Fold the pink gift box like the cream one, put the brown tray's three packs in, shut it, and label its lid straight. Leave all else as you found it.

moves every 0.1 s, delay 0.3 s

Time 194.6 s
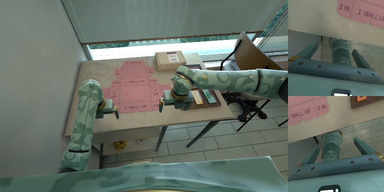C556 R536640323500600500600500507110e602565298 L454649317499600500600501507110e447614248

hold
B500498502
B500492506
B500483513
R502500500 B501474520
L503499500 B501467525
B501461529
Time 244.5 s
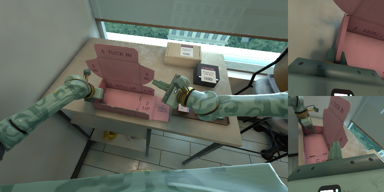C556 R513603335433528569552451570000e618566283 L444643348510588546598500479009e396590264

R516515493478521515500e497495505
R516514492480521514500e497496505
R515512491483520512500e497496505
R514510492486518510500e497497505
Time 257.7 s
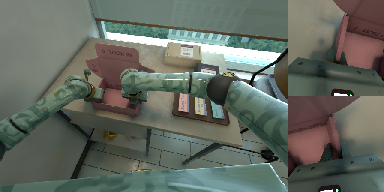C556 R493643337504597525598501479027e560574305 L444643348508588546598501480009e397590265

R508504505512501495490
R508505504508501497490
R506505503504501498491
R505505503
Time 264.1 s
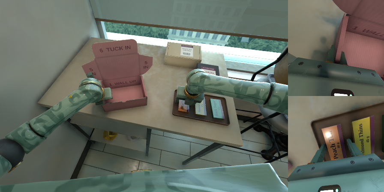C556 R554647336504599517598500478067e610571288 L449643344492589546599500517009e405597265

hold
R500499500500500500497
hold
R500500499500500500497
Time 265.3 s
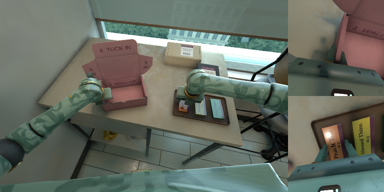C556 R554647336504598517598500478052e610572288 L449643344492589546599500517009e405597265

hold
hold
R500500499
hold
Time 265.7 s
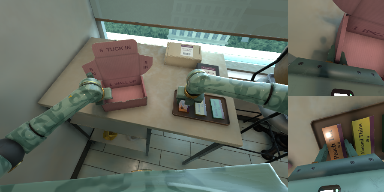C556 R554647336504598517598500478051e610572288 L449643344492589546599500517009e405597265

hold
hold
R500476500
R500453499
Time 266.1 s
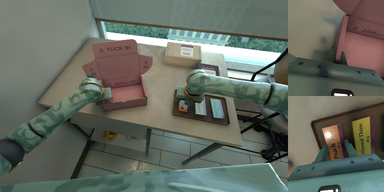C556 R554647336504598517598500478052e610572288 L449643344492589546599500517009e405597265

R497446499
R493450500499499500500
R483459503499497500500
R472469505500495500500
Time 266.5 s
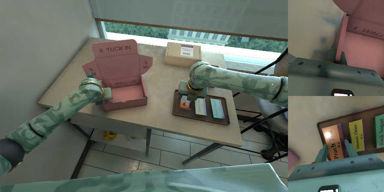C556 R554637336504598517598500478052e612567288 L449643343492589546599500517009e405597265

R459481507500493500500
R448491509500492500500
R441498511500491500500
R438501512501490500500
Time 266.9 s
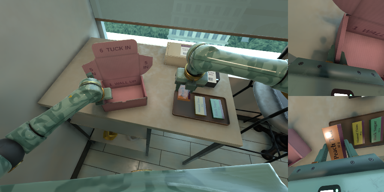C556 R545619338503598517599500484052e610560294 L449643344492589546599500517009e405597265

R436503511501489500500
R436503511501489501500
R436502512500489501500
R438503512501490501500
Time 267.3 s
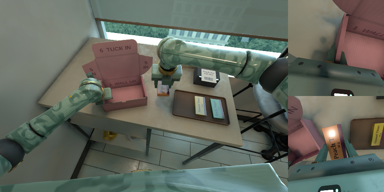C556 R520618343501599517600499497052e590561305 L449643343492589546599500517009e406597265

R446509510501492501500
R457516507501493501500
R474526505
R489535503501498501500
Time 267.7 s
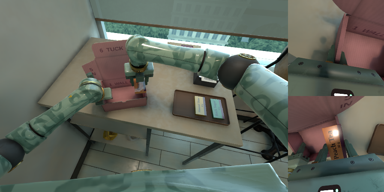C556 R493620347498599516599500513052e564562310 L449643343492589546599500517009e406597265

R497540502
R500540501
R501534501
R501526500
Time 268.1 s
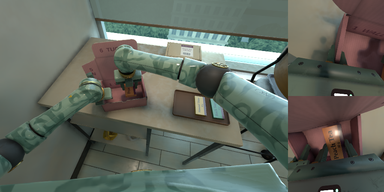C556 R484630349497599516598500518052e550567307 L449643344492589546599500517009e406597265

R502514500
hold
hold
hold
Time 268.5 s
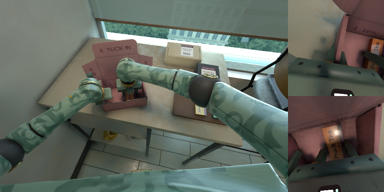C556 R483645349497599517598500518052e546574303 L449643344492589546599500517009e406597265

R500500500500500500511
hold
hold
hold
